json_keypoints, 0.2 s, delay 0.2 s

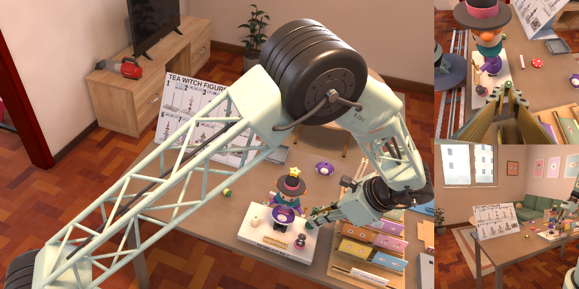R 593 -484 93, 16 48 -86, 95 -31 0, 11. Camera -125 -415 956, 70 27 -66, 38 -92 3
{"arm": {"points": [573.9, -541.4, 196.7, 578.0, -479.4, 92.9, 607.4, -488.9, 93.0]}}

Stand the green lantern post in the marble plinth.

{"arm": {"points": [573.3, -541.5, 184.3, 579.0, -480.4, 80.3, 605.5, -489.0, 80.4]}}
